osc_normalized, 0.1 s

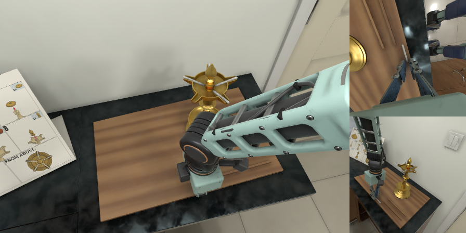R 381 61 34, 0 0 -100, -99 -11 0, 14. Base. Camera 206 119 657, 55 -4 -83, -14 -99 -5

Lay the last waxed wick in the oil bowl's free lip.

[-0.003, -0.002, -0.002, 0.000, 0.000, 0.000, 0.80, 0.000, 0.000, 0.000]
